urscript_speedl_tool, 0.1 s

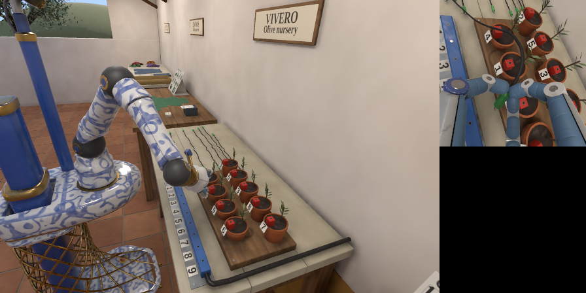R -43 499 701, 25 63 73, 94 2 -34, 2, tips 0 -14 132, 1 2 132, -9 6 131. Base. Camera 680, 1 45 89, 100 -3 0

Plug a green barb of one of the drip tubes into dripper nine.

speedl(in_tool([0.064, 0.200, 0.109, -0.14, 0.37, 0.13]), a=5)
rq_move(255)
set_thumb([0.000, 0.000, 0.000])
set_index([0.000, 0.000, 0.000])
set_middle([0.000, 0.000, 0.000])
set_base([0.000, 0.000, 0.00])
